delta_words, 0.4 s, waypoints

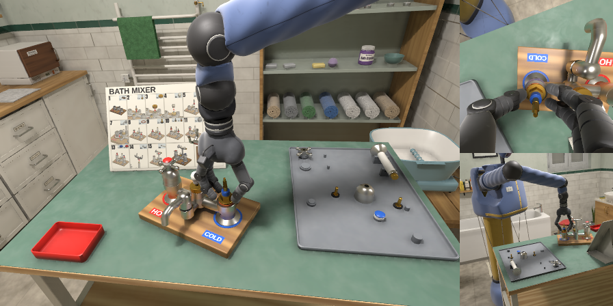R -38 440 507, 0 100 1, -87 0 50, 35, tips 0 -30 177, 15 28 179, -15 28 178. Base. Camera 552, -3 54 84, 100 6 0

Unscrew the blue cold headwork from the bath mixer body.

R right 1 away 1 tipaway 0 close 10t500508500i500492500m500493500 B500500500
